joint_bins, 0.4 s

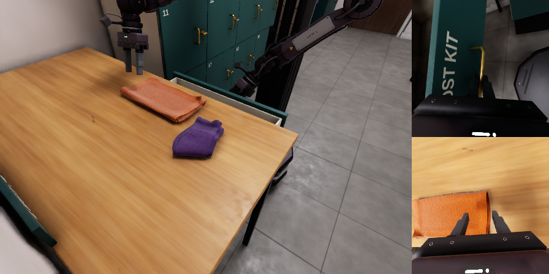R joints 22 -2 9 64 -20 -70 6, 613 -194 877, 27 18 -95, 13 -98 -14, 54. L joints 2 17 -80 65 28 -22 -22, 298 9 686, 56 -26 -79, -83 -14 -54, 10. Torso joints 889. Base. Camera 941 500 1227, -52 -52 -68, -71 70 2

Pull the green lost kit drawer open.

128 128 128 128 128 128 128 125 98 121 110 126 170 136 114 14 128 128 128 128
